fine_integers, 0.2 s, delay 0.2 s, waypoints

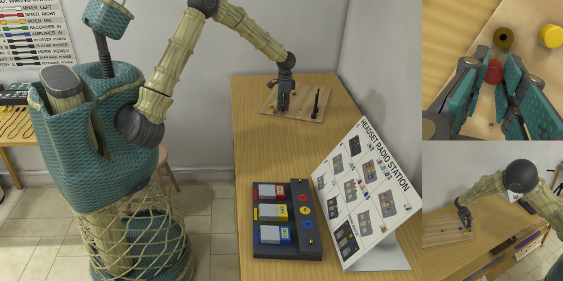R 788 -216 46, 0 0 -100, 59 81 0, 18. Base. Camera -296 -1299 901, 43 70 -57, 83 -55 -5
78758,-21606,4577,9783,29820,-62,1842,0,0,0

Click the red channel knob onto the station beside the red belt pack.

75104,-26466,8288,9667,29928,-86,856,-2,3,-1
